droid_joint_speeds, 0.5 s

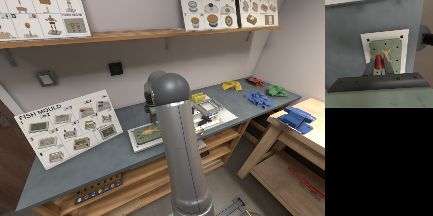R joints 4 29 -6 92 3 58 80, 580 -80 968, 0 0 -100, -100 1 0, 26. Torso joints 484. Base. Camera 12 114 1510, 73 -33 -60, -41 -91 0

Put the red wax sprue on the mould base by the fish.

[-0.35, -0.05, 0.04, 0.28, -0.02, -0.23, 0.38, 1.00, 0.000, 0.000, 0.000, 0.000]
